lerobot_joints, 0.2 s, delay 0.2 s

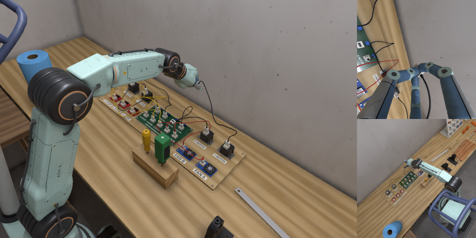R joints -4 6 89 -6 29 48, 631 34 1110, 71 1 -70, 54 -64 55, 5, tips 0 -2 144, 14 5 145, -14 5 144. Torso joints 153. Base. Camera -23 -457 1679, 55 48 -69, 69 -72 4
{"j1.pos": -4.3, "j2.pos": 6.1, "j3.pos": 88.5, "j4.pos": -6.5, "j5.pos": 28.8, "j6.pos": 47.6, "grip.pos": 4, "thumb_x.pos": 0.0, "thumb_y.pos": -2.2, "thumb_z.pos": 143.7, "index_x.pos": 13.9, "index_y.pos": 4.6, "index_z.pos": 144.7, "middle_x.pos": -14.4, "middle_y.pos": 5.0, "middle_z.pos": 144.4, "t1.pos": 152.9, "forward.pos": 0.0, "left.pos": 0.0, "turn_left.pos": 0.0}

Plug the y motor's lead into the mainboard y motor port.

{"j1.pos": -9.1, "j2.pos": 7.0, "j3.pos": 92.3, "j4.pos": -12.5, "j5.pos": 30.8, "j6.pos": 39.3, "grip.pos": 0, "thumb_x.pos": 0.0, "thumb_y.pos": 0.8, "thumb_z.pos": 141.7, "index_x.pos": -10.0, "index_y.pos": -0.5, "index_z.pos": 129.7, "middle_x.pos": 8.6, "middle_y.pos": -0.1, "middle_z.pos": 130.5, "t1.pos": 152.9, "forward.pos": 0.0, "left.pos": 0.0, "turn_left.pos": 0.0}
